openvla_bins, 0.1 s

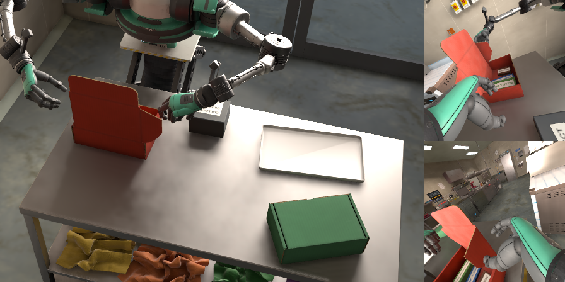R -471 -139 1859, 85 46 26, -16 69 -71, 54, tips 15 12 124, 24 81 126, 6 81 125, -9 40 66, -21 40 60. L -109 -79 1889, -18 49 85, 98 11 15, 58, tips 15 -11 124, 24 -84 125, 6 -83 126, -10 -40 66, -22 -39 60. Base. Camera 1474, 5 -68 -73

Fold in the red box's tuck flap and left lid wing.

128 118 118 121 123 139 149 128 127 128 128 128 128 128 129 128 128 128 128 128 128 128 135 129 125 137 118 124 155 128 128 128 128 128 128 128 128 128 128 128 128 128 128 128 128 128 128
